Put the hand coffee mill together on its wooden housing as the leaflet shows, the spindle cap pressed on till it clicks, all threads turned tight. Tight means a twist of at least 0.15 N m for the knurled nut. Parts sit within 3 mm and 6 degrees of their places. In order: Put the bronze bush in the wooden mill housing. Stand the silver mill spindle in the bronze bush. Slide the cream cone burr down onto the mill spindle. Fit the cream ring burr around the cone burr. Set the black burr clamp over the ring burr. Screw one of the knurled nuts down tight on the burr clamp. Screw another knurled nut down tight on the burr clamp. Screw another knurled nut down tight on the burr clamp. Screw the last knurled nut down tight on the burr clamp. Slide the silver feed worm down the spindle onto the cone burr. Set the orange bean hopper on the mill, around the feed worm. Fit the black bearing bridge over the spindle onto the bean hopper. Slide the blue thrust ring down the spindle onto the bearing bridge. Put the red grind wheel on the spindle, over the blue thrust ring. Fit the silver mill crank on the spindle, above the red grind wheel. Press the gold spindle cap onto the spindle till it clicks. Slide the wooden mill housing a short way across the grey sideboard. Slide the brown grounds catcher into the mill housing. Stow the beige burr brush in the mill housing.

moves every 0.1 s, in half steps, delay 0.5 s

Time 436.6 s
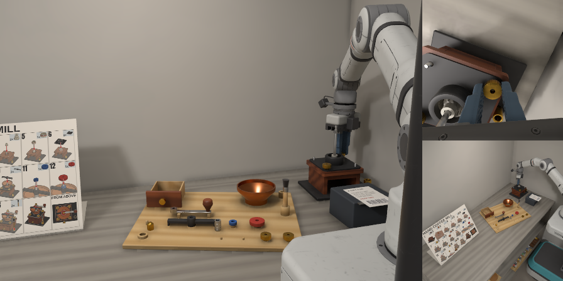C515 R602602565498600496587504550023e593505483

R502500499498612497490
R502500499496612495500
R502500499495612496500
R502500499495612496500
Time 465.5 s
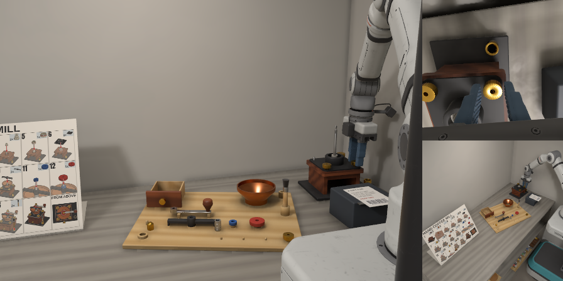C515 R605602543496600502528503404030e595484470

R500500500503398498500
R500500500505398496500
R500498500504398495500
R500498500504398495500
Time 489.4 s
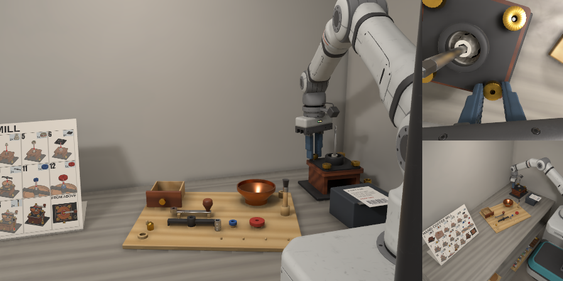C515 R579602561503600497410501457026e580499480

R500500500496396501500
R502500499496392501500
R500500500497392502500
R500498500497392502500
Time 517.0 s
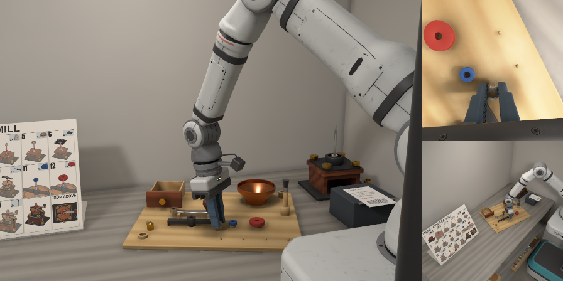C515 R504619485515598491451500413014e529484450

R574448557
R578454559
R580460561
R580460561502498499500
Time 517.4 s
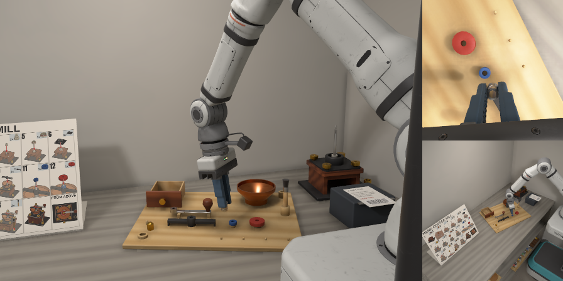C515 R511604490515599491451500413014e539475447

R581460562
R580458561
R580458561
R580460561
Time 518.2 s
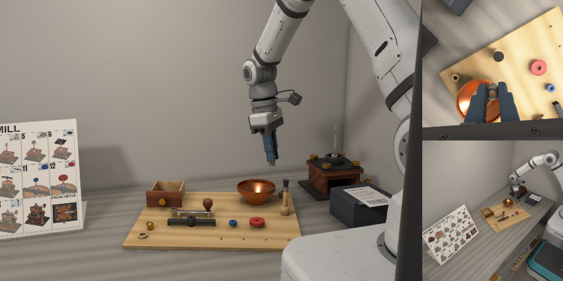C515 R543586514514599492451500413014e558469451

R580458561
R578458559
R580462558502500499500
R578464559
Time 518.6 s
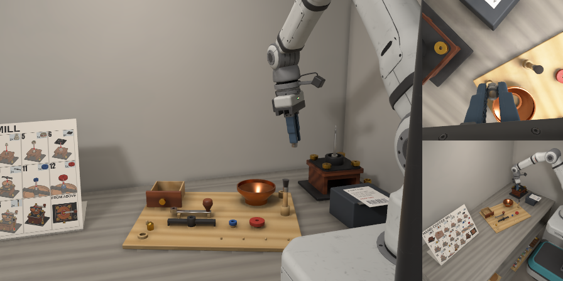C515 R560578527514599492451500413014e567469455

R574478557
R567494550
R545514534
R522524516
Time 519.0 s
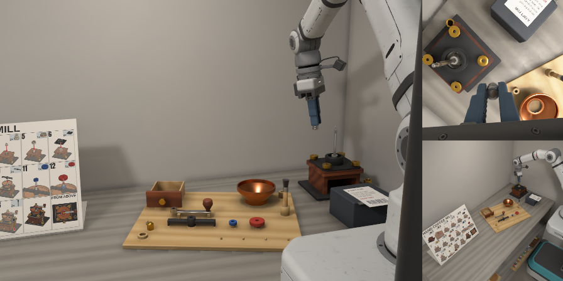C515 R576569539515598491452499412014e575472459

R505518504
R500506500
hold
hold
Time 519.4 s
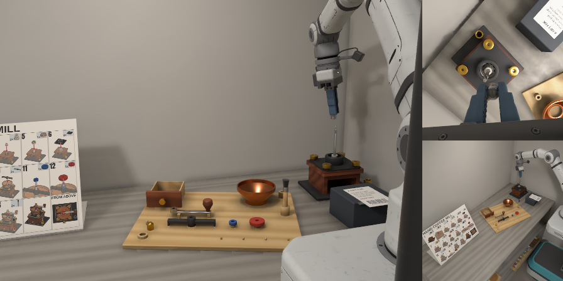C515 R592566550515599491452500412014e582478466

R499508498
R499520498
R497526500
R498526501
R500528500
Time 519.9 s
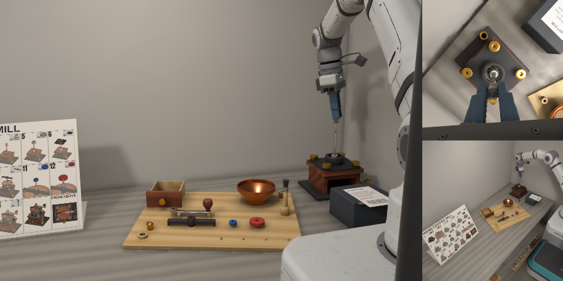C515 R593569552515598492452500412014e583481468

R502530499
R500540500
R500552500
R500574500
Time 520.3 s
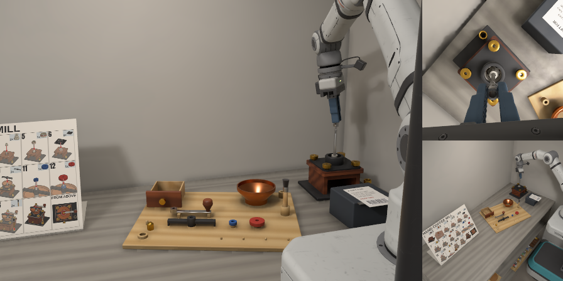C515 R593573552515598492452500412014e583482470

R501560502
R500538497
R499526498
R500518500
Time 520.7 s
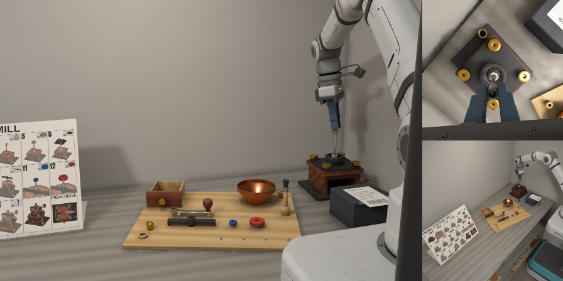C515 R593577552515599492452501412014e583483471

R500514500
hold
R500502500
hold
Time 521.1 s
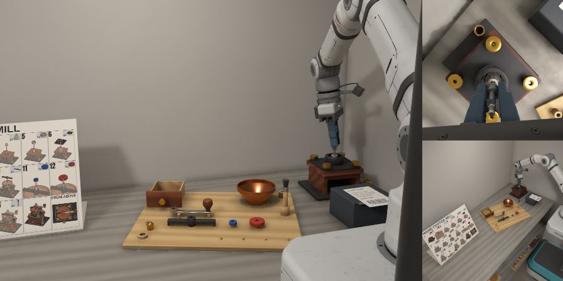C515 R593591551515598492452500412014e583489474

hold
R500500500500500500510
hold
hold
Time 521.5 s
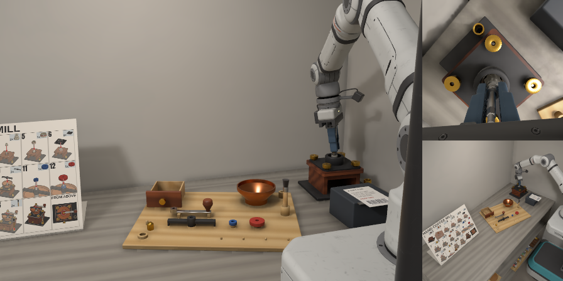C515 R593594551515598492452500412014e583490475

R500498500
hold
hold
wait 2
R500490500
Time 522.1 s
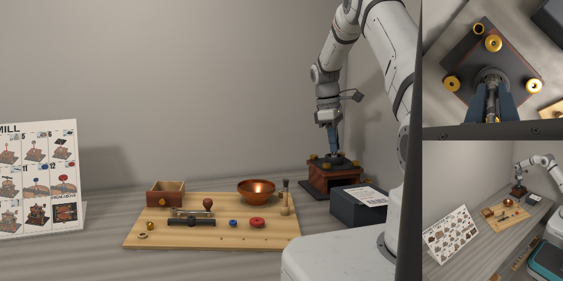C515 R593594551515598492452500412014e583490475

R500472500
R500446500
R500420497
R499408498
R493408498
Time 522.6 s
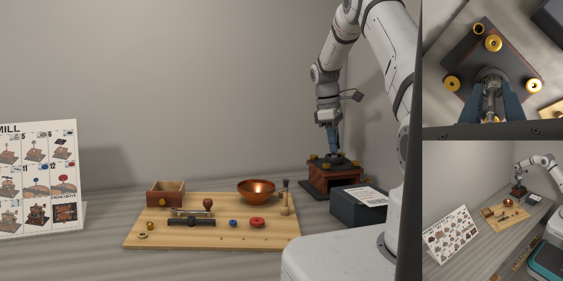C515 R593594551515598492452500412024e583490475

R475432493500500503500
R446462488501500504500
R424496482502500506491
R410524479505500506500
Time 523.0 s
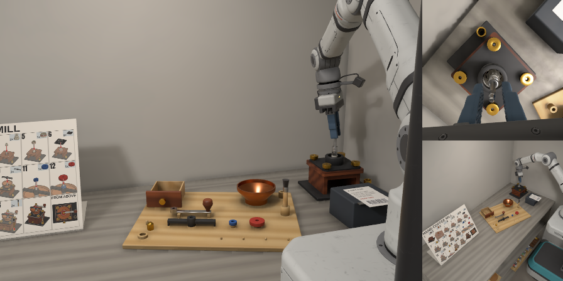C515 R593581551515599492452500412024e583485472

R406540477506500508500
R406548477504500509500
R409552478503500508500
R410556479503500508500
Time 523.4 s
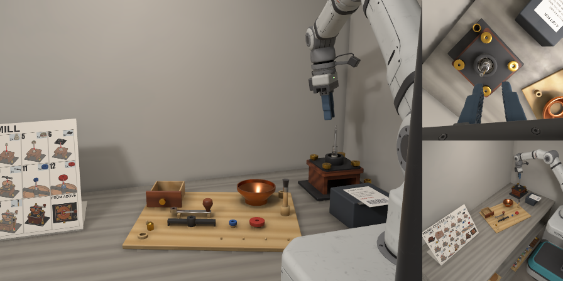C515 R583569549513599493452500412024e579478466

R410556479503500508500
R413558480503502508500
R419562481503500508500
R428568484503500508500
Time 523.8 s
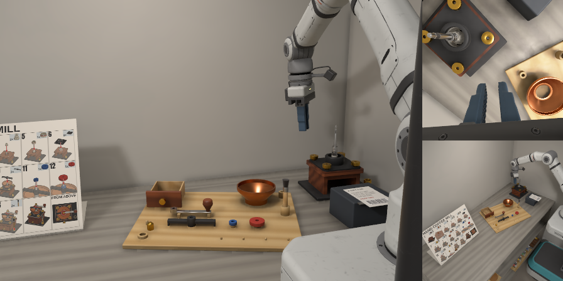C515 R565578545508600496452500412015e573477465

R448562486
R472550493502500503500
R490530497
R497512500
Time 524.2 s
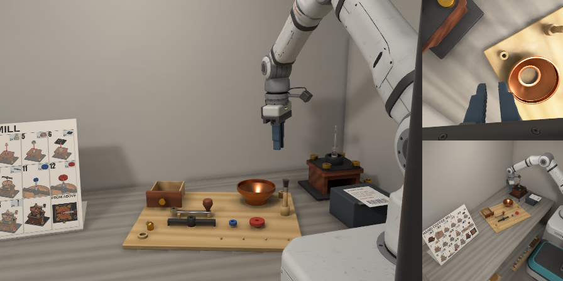C515 R547590541503600498452500412015e564480466

hold
hold
hold
R502512499
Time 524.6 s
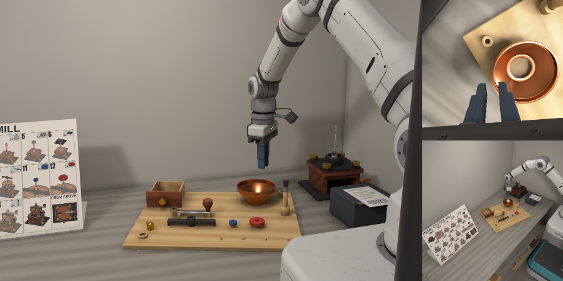C515 R537602539500600500452500412015e558486468

R502526499
R503538500
R503538500
R502532499
R500522500
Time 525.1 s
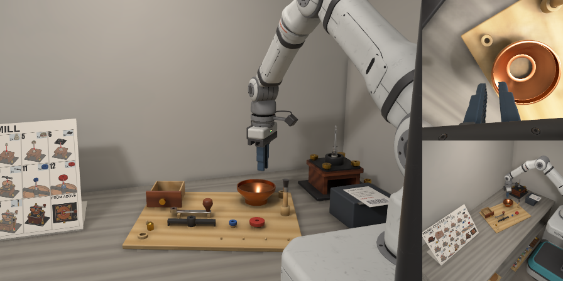C515 R537604539500600500452500412015e558487469

R500510500
hold
hold
R500500500500500500485
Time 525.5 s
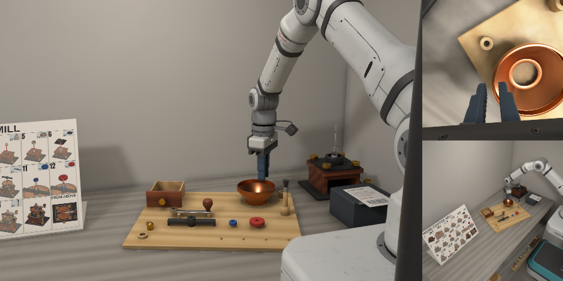C515 R537611539500600500452500412015e557491472

hold
hold
hold
hold
hold
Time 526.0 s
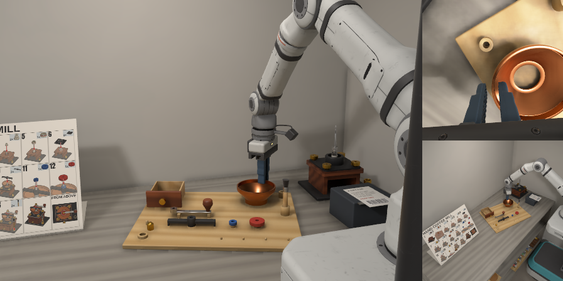C515 R537613539500600500452500412015e557492472

hold
hold
R502486499
R504472499
